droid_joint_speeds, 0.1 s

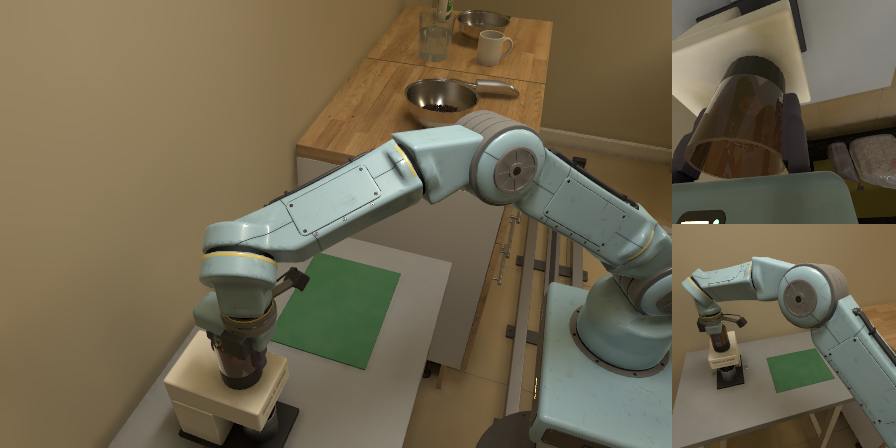R joints -26 48 19 61 -39 86 -67, 587 369 215, 0 1 -100, -100 8 0, 59. Torso joints 512. Base. Camera 340 717 813, 27 -71 -65, -94 -35 0

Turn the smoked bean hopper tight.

[-0.28, 0.12, -0.43, -0.32, 0.25, 0.17, 1.79, 0.31, 0.000, 0.000, 0.000, 0.00]
